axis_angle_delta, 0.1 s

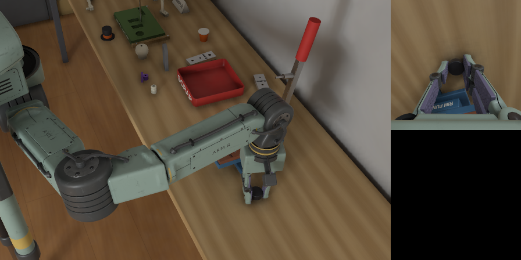R 557 -424 21, 0 0 -100, -83 55 0, 28. Base. Camera -2 -875 927, 45 54 -71, 78 -63 1

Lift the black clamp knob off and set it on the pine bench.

rotation: 0.00 0.00 -1.00 0.5; gripper: 4.5
